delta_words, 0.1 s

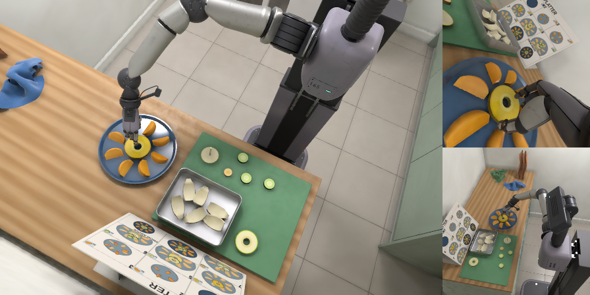R -197 959 484, 0 100 -2, -3 -2 -100, 35, tips 12 7 105, 12 72 106, 5 37 62, -8 34 56. Base. Camera 1016, 9 90 42, 100 -10 0

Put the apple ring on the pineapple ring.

R right 19 up 44 near 17 open 24t500484499i501515499m500500500r500500499 B500500500
